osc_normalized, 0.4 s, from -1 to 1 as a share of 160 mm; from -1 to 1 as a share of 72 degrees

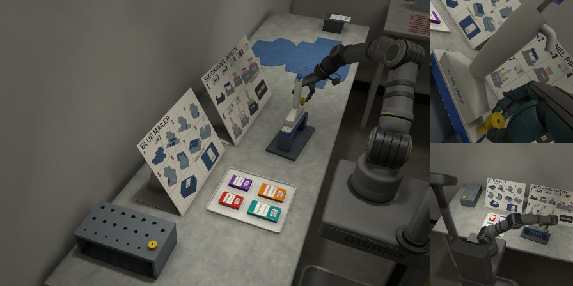R 364 -368 153, -1 0 -100, 97 25 -1, 16, tips 10 25 104, 20 54 105, 5 54 104. Base. Camera 172 975 991, 30 -72 -63, -92 -39 2

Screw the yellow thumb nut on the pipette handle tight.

[-0.006, 0.009, -0.001, -0.002, -0.003, -0.505, 0.97, 0.008, 0.007, -0.006, 0.000, 0.000, 0.000, 0.000, 0.000, 0.000, 0.000, 0.000, 0.000]
